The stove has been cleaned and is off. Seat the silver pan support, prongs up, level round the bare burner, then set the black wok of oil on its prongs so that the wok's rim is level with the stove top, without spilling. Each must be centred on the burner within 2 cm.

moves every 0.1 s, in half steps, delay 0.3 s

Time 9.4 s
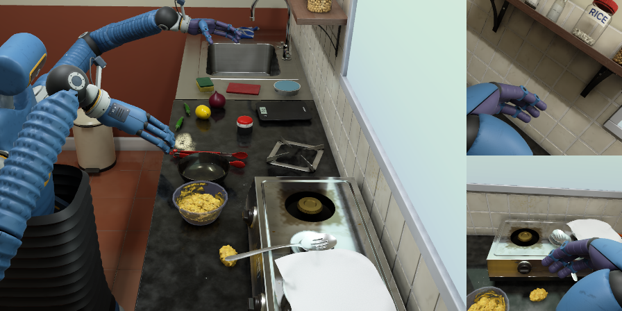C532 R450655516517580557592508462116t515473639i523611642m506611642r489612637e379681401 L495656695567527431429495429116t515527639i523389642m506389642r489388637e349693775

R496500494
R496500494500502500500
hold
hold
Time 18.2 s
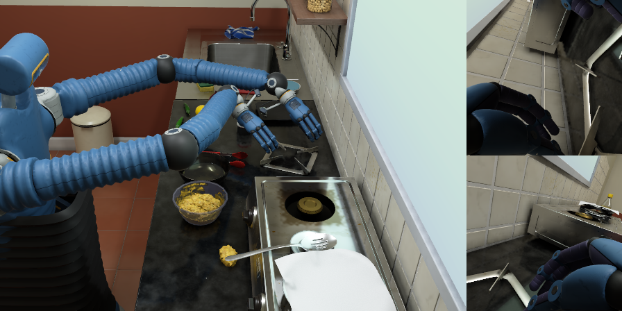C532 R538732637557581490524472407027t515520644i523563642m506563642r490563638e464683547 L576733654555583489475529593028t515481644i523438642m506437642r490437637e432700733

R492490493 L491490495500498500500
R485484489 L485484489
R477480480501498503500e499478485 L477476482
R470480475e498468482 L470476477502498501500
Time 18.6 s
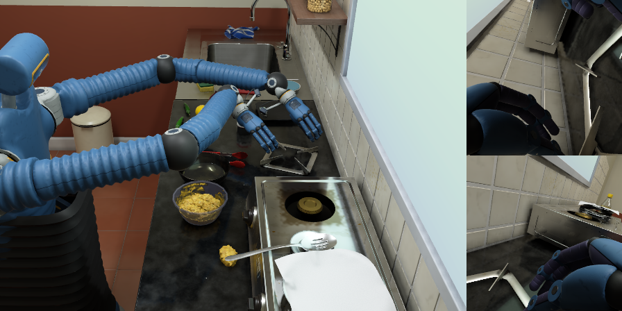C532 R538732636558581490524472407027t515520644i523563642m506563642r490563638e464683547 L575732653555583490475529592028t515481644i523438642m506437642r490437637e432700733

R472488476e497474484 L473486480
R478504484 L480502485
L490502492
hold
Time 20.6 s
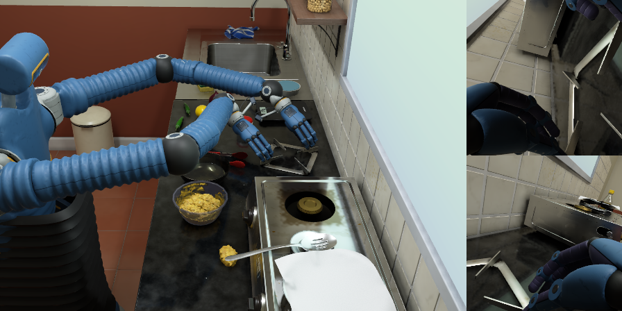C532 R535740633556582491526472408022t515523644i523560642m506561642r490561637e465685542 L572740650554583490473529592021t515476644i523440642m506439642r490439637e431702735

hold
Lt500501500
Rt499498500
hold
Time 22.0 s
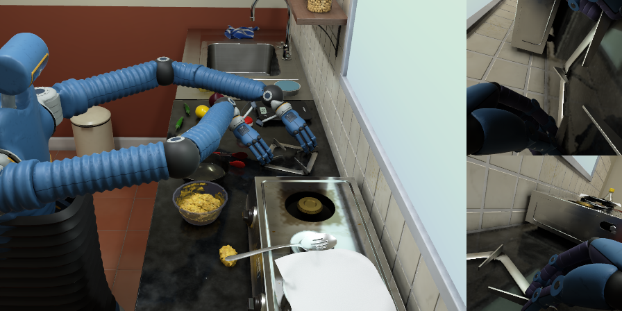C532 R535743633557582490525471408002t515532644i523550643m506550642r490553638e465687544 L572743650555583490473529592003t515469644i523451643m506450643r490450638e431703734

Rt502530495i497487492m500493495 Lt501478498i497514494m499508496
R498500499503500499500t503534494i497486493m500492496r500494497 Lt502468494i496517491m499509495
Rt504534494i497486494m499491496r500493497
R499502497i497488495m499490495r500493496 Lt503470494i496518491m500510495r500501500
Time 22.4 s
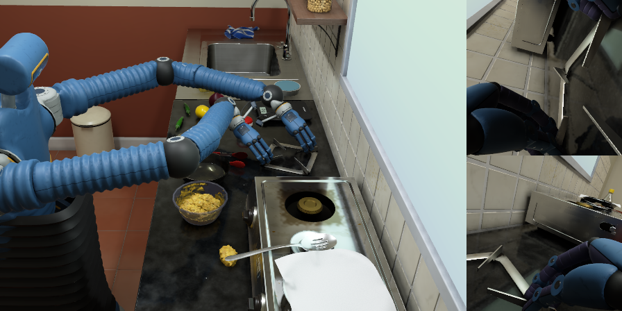C532 R535743633556582490525471408000t514534644i523547641m506549642r490551639e465687544 L572743650555583490473529592000t515467644i523452642m506451642r490457638e431703734

Rm499489494
hold
hold
hold
hold
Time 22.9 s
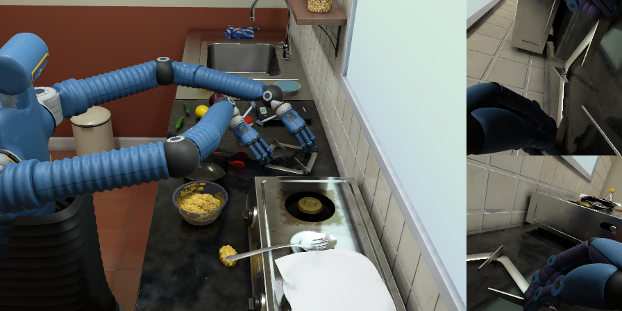C532 R535743633557581491525472408000t514536644i524545641m505550643r489551638e465687543 L572744651555583490473529592000t515465644i523452642m506451642r490458638e431703734

L499492497
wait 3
R498488493 L497480495
R499472489t506532493i496489495r501492496 L498464489
R498444480 L498438482
R496422473t506529494i497491496r501493496 L496418475e511468485
R496402467t506533494i497490496e491440482 L496400469e513456481
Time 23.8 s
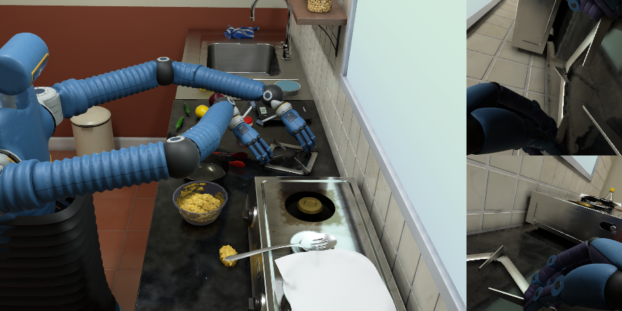C532 R535742633557582491525472408000t514536644i524545641m505549643r489551638e465686542 L572742650555583490473529592000t515465643i523452642m506451642r490458638e431702734

R498396463m500489494e483414482 L497394465e514454477
R498396455499498502500e471386480 L498394457e519456468
R501402441499498502500t507533493m500488493e462372470 L497398446500498500500e524454466
R501414422499496502500e453372457 L497412429500496500500e525452458
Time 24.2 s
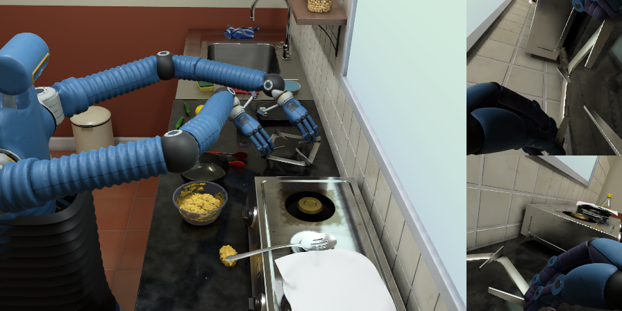C532 R535725627557581491525472407000t514536644i522545641m505549643r490551638e463672536 L572725645555583490473529592000t515465643i523452642m506451642r490458638e433692731

R500428407499496502500e455396438 L495428416500494500500e527452452
R500446392499494502500e470438414 L494446405500492500500e529452446
R504464383499492502500e480470396 L494462399501490498500
R505482379499490502500 L494480394501488498500
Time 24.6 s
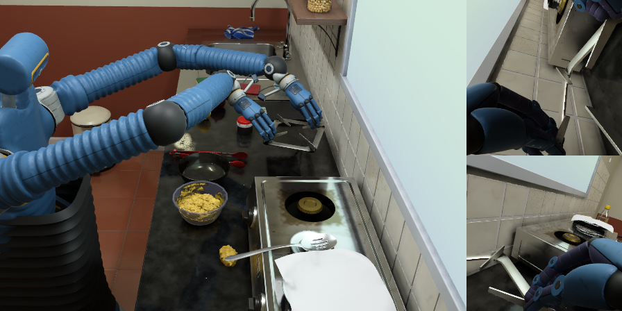C532 R536707615558581493528471408000t514536644i522545641m505549643r490551638e454645525 L572707633555583491471529591000t515465643i523452643m506451642r490458637e437680723

R503490379499490502500 L494490394500488500500
R503496379499490502500 L494494394500488500500e531462426
R503494379500490500500 L492494394500488500500e529458421
R503496379500490500500i498491496m500488493 L492492394501488498500e528462417
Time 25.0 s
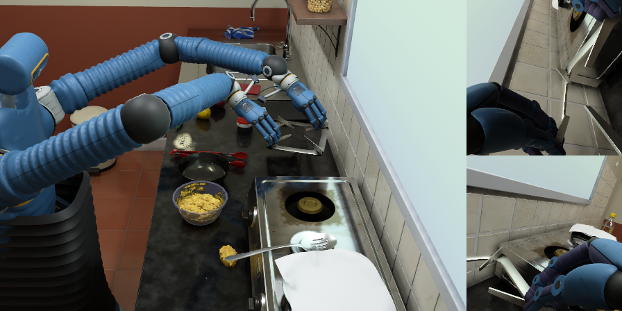C532 R537701591558581497535472411000t514536644i522545641m505549643r490551638e449639500 L572701612555583496464529589000t515465643i523452643m506451642r490458637e442669712

R503496379499490502500 L492494394501488498500e529470413
R503498379499488502500e465534385 L492496392500490500500e529476408
R505496379500488500500 L492494392500490500500e528480404
R505500379500490500500 L492498392500488500500e526488403
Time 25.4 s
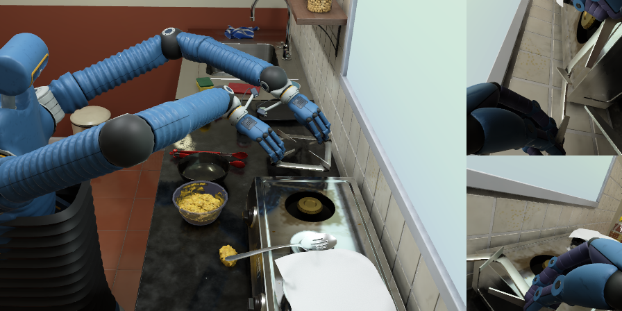C532 R538701566558581502542472414000t514536644i522545641m506549643r490551638e441640475 L571701590556583501456529585000t515465643i523452643m506451642r490458638e447659696

R504494381500490500500 L492496394501488498500e525492401
R504496383499490502500t508533493i498492497 L491494396499488497500e522494398
R505498386499490502500 L490498399498488499500e520500397
R505502398500490500500 L493500409500490500500e517508405
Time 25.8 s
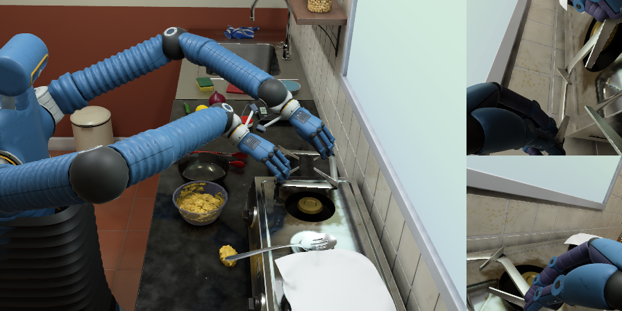C532 R540701541558581507550472418000t514536644i522545641m506549643r490551638e430645451 L571701568555583506449528581000t514465643i523452643m506451642r490458638e452654676

R504508415500492500500 L492506423500492500500e516512417
R501518448 L495516454t504471495m499511494e513516443
R501522479m499487492r500492496 L496522482
R501516498497500501500 L497514501
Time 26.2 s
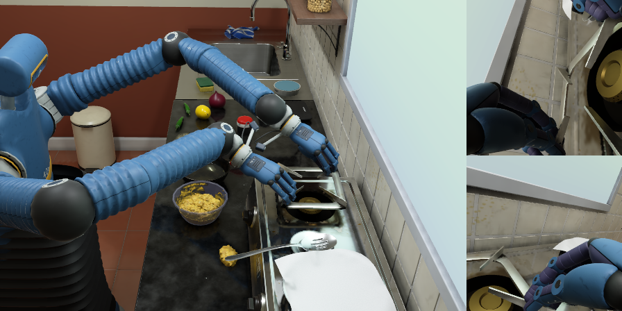C532 R541702518557581512557472422000t514536643i522545641m506549643r490551638e419652434 L570702547554583510443528577000t514465643i523452643m506451643r490458638e454653658

L496502505
hold
R496494501500502500500 L496496501
L496496501
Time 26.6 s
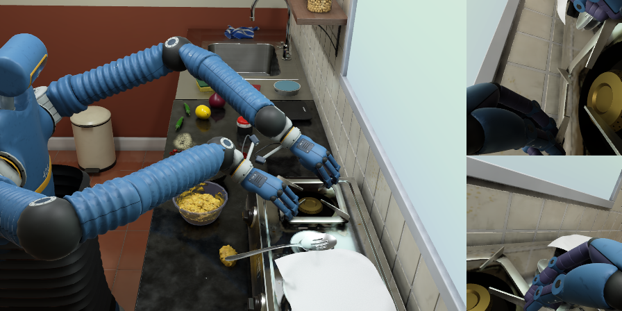C532 R542706513556582513558472424000t514536643i522545641m505549643r489550638e418655432 L570706543554583510442528576000t515465643i523452643m506451642r490458637e455655656

Ri499493498
R499502502 L497500503
R497512503 L495510503
R495518503 L493516502
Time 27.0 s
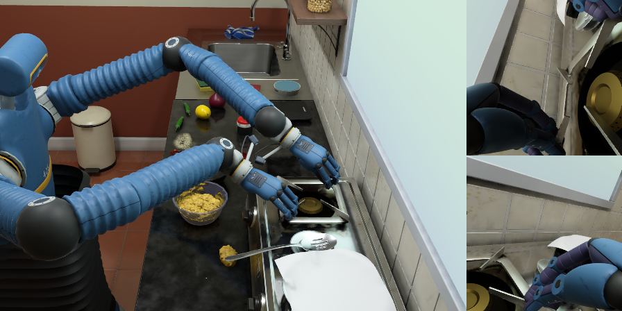C532 R541706513556582513558472423000t514536643i522545641m505549643r489550638e417655432 L570706542554583510442528576000t515465643i523452643m506451642r490458637e455655655

R497518501 L495516503
R497510501 L495508503
R497508501
L497496501
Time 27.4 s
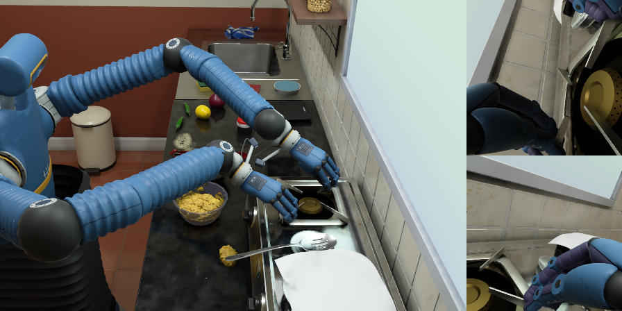C532 R541709513557581513558472423000t514536643i523545641m505549643r489550638e418656431 L569709543554583510442528576000t515465643i523452643m506451642r490458638e456657656

hold
hold
Rt506525496i499495498m501490494r500494497 Lt503478497i497514493m500508496
R498504499t502508499i499498499m500496498r500498499 L496492501t501493500i499505498m500503499
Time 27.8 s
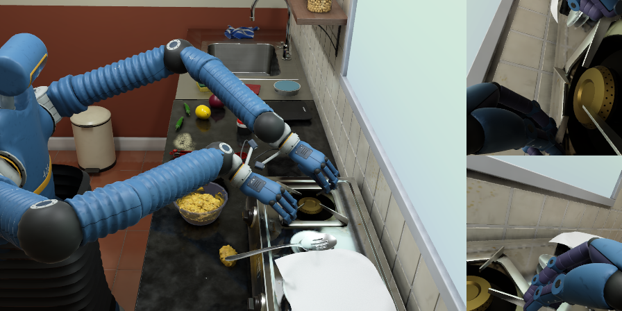C532 R541709513557581513558471424000t514536643i523545642m505549643r489551638e418656431 L569710543554583510442529576000t515465643i523452643m505451642r490458638e456657656

R498502499t500499500i500501500m499500500r500501500 Lt500501500i499500500m500499500
Rm499501500 L496490501i499499500r500499500
R497500501i500501500r500501500 Li500499500r500498500
R497496501t500499500i500501500m500501499r500501500 L495490503500498500500t500501500i500499499m500499499r500498500
R496484499t500497500i500503500m500503499r500503500 L494484500t500503500i500498499m500497500r500496500
R491468497t500493501i501509501m500507500r500506499 L492472497t500507501i500493499m500494500r500492500
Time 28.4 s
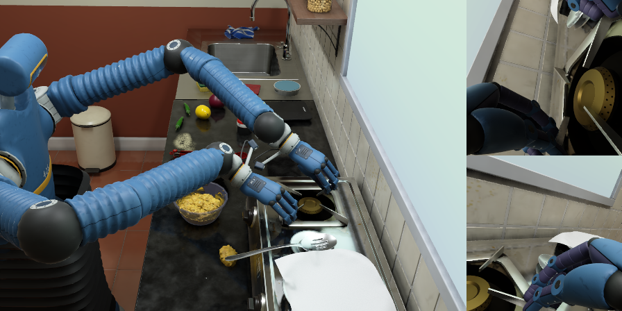C532 R541709513557582512558472423000t514534644i523546641m504551643r489552638e418656431 L569710542554583510442529576002t515467644i523450643m506450643r490458638e456657656

R474442502496498501500t501489501i500513501m501509500r500508499 L487456496t500509501i500490500m500491500r500492499e496488488
R459430516491494501500t501488501i500512501m501509500r500509500 L479444499497498501500t500510500i500490500m500490500r500488499e490476492
R440448547487488502500i499509500m501507500r500507500 L461446521489492509500t500508500i500493500r500490500
R424478580480484502500t500496500m501503500r500503500 L448458548479484518500i500497500m500496500r500489501
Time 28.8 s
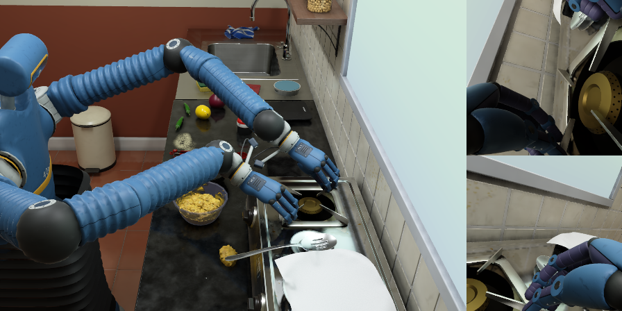C532 R540706512556582512558472423011t514529644i524553642m505556643r489557638e416654430 L569706542554583511441528576012t515472644i523445642m506445642r490451637e455654655

R420500600475482504500i500502500e516464535 L441482569473480525500
R421504602475480504500e519460544 L440498577470476528500e486502586
R420506600475480504500e522460548 L438504578470476528500e483506587
R417504596475482504500e526460553 L436504578470474528500e481510588
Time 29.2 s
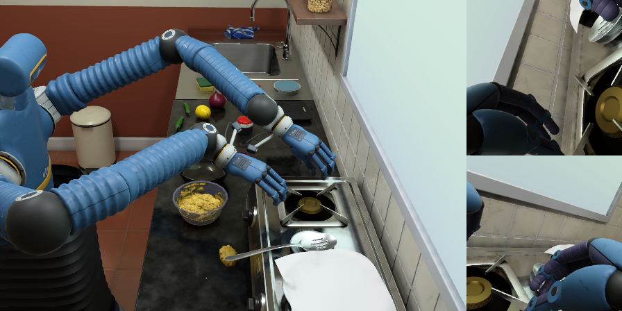C532 R527698523554583508564464432030t515519645i523564642m506564642r489565637e415647434 L560698547547588506433531568030t515481645i523436642m506436642r490437637e451649667

R416504598475482504500e529458563 L435506579471474528500e478514590
R418506599475482504500e533456572 L437508580472474526500e476518589
R417506601475482504500e532454580 L437508580472472526500e472520588
R417506601475482504500e533452589 L436510582472472526500e469520587
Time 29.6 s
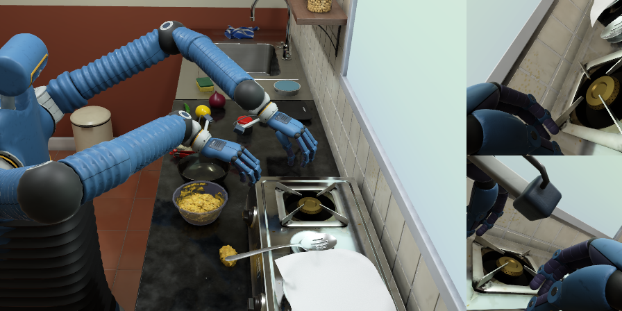C532 R510700543552585500574455449030t515519645i523564642m506564642r489565637e419637445 L546699562529595492417530548030t515481645i523436642m506436642r490435638e446650687

R417508601474482502500e532454598 L436514582474472527500e467522586
R418506599474484502500e531454608 L437516580474472527500e464524583
R418512599474484502500e530458616 L436524578476472526500e462530580
R419518597474484502500e530464624 L436528576477472524500e460532580
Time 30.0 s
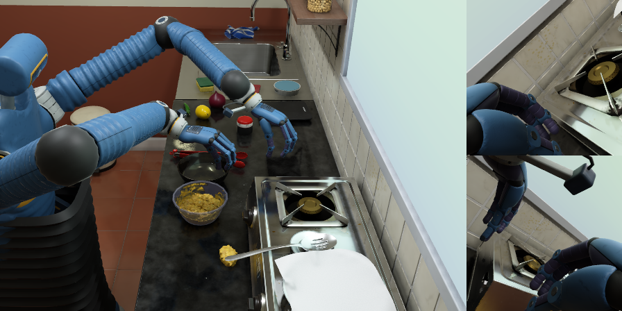C532 R493702563551586491580449468030t515519645i523564642m506564642r489565637e425626463 L532702578515596477405521525030t515481645i523436642m506436642r490435638e438652706

R419528595476486502500e530472630 L440536572480474523500e460536575
R421536591477486501500e530482635 L443544569482476521500e459540573
R424552586478486501500e534494638 L447554564483480520500e463542566
R431562578480488502500e534508638 L452558555486482516500
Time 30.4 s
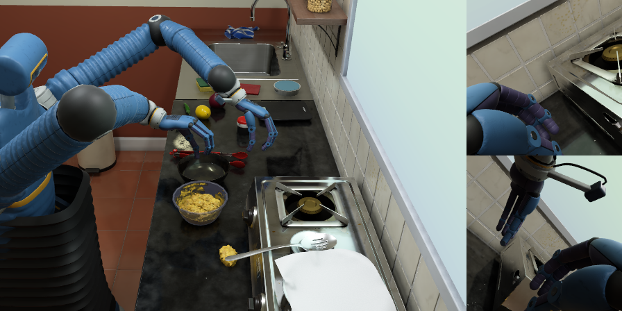C532 R476705583552583481583445487030t515519645i523564642m506564642r489565637e430618489 L519707593505592461400507502030t515481645i523436642m506436642r490435638e429658724

R442568565485492501500e533520627 L458556543490486511500
R453568552489494501500 L466550533492488510500
R467552535494496500500 L478532522496492507500
R478534522496496501500 L485520514499496504500
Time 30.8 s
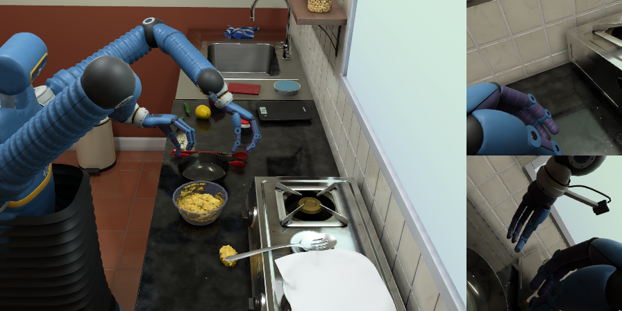C532 R461717600554580473583445503030t515519645i523564642m506564642r489565637e435618517 L508719606501587451401494487030t515481645i523436642m506436642r490435638e421666737

R487514508 L490508505499498502500
R493502502
hold
R498498499 L499498497
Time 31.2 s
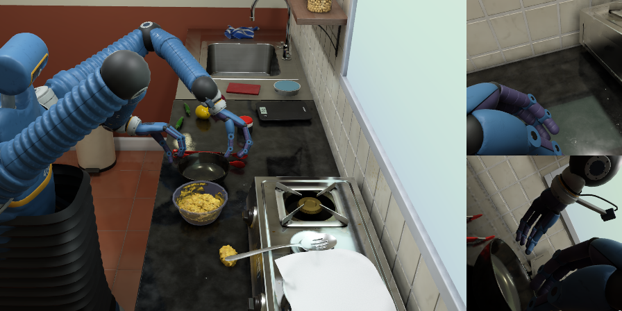C532 R455727607555578470583445509030t515519645i523564642m506564642r489565637e438621530 L504726611500585448402489483030t515481645i523436642m506436642r490435638e418670740

hold
hold
R499496497 L498496499
L498498499
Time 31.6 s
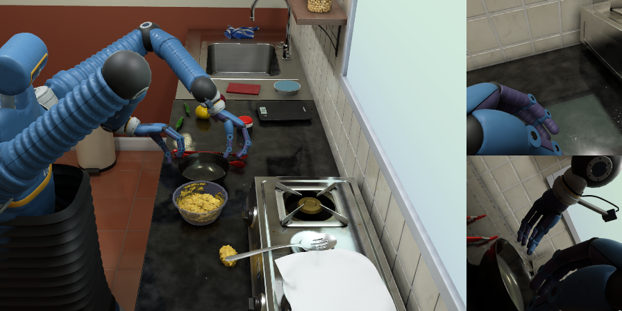C532 R455727608555578471583445509030t515519645i523564642m506564642r489565637e438621530 L504726611500585448402489482030t515481645i523436642m506436642r490435638e418670741

R499496496
L499498497
hold
hold
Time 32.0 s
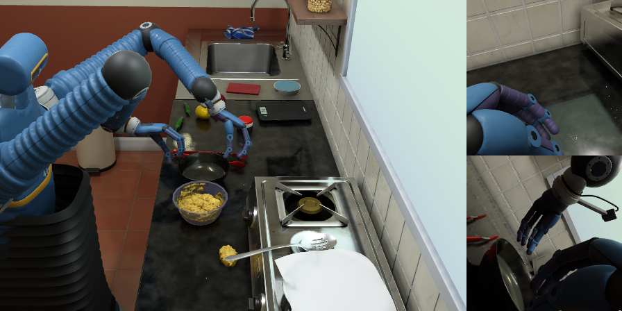C532 R455727607555578470583445509030t515519645i523564642m506564642r489565637e438621530 L504726611499585448402489483030t515481645i523436642m506436642r490435638e418670741

hold
R501504496t500503500i500497500m500498500r500498500 L494504492r500502500
R505512491i500498499 L492514487t500495500i499503499m500502499
R508522488500498500500t500509501i499495499m500497499 L489524484t500499500i500502500m500502500
R510526489t500501500i500499500m500499500 L487528483t500498500i500502500m500501500e510510495
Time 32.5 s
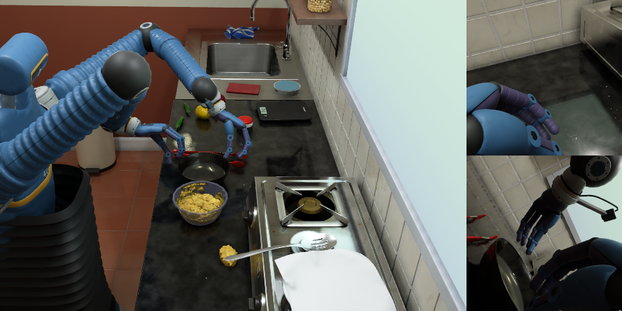C532 R455728607555578471583445509029t515519645i523563642m506563642r489564637e439622530 L504727610500585448402489483030t515481645i523436642m506436642r490436638e418670740

R510526491t500503500i500498500m500498500 L486528485t500492500i500504499m500503499e510512495
R508524494t500497499i500502501m500501500 L487524487t500499500i500501500m500501500e507510498
R506522494m500501500 L489522490t500502500
R506514496m500501500 L491516490i500498501
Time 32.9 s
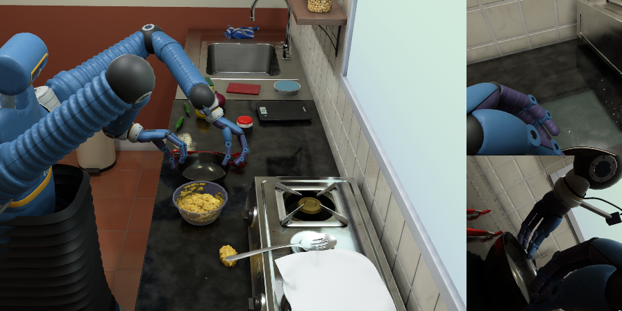C532 R458733605555578471583445510022t515524645i523560642m506561642r489563637e441624530 L502733607500585448402489483023t515477645i523439642m506438642r490437638e420672739

R501506496t500499500 L494508494
hold
hold
R499496497
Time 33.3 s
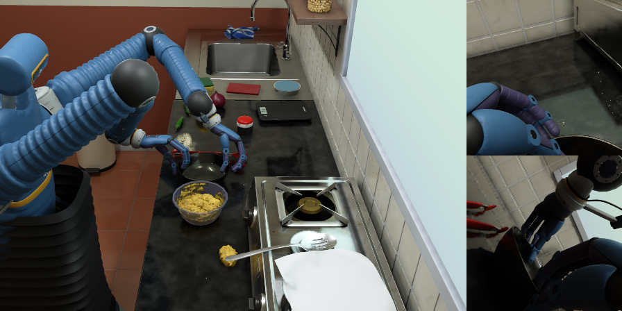C532 R459737605555578471583445509025t515522644i523562642m506562642r489563637e443627531 L500737606499585448402489483025t515479645i523439642m506439642r490437638e422674739

hold
Rt500503500i500496500m500497500r500496500 Lt500497500i500504500m500503500r500504500
Rt500505500i500495500m500495500r500495500 Lt500495500i500505500m500505500r500505500
Ri500494500m500495500r500495500 Li500506500m500505500r500505500
Rt500504500i500494500m500495500r500495500 Lt500496500i500505500m500505500r500505500
Rt500504500i500494500m500495500r500495500 Lt500496500i500506500m500505500r500505500
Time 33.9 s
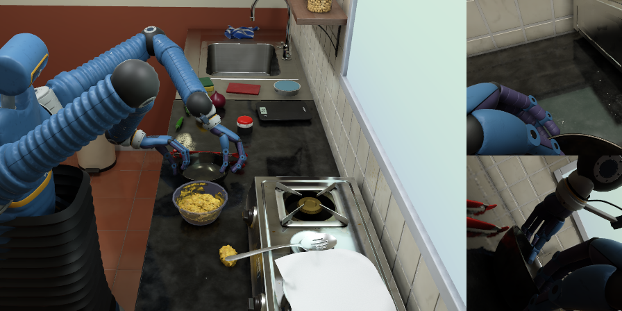C532 R459737605555578471583445509019t515524644i523558643m506559642r489559637e443627531 L500737606499585448402489483019t515476645i523442642m506441642r490441638e422674739

Rt500504500i500494500m500495500r500495500 Li500506500m500505500r500505500
Rt500504500i500494500m500495500r500495500 Lt500497499i500506500m500505500r500505500
Rt500499500i500494500m500495500r501500500 Lt500502500i500506500m500505500r500505500
Ri500499499m500495500 Li500502500m500505500r500505500
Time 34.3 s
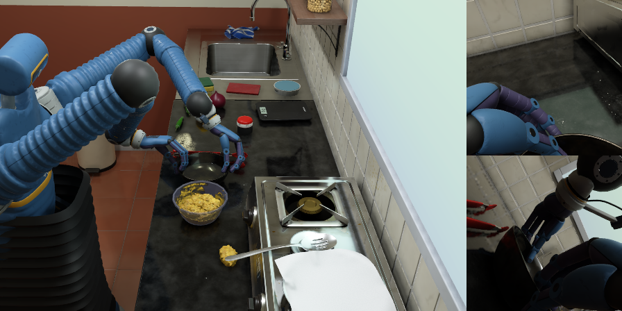C532 R459737605555578471583445509008t515529644i523551643m506552642r489554638e443627531 L500737606499585448402489483008t515472645i523449643m506448642r490447638e422674739

Rt500505500i499496498m500499499r500497499 Lt500493500i499504498m500501499r500506500
Rt501519498i498490494m499497497r500497499 Lt501480499i497509495m500503497
Rt502530495i496484492m499494495r500496498 Lt502469496i496515492m500506495
Rt503530495i496483491m499492495r500494498 Lt502469495i496516491m500508495r500506497
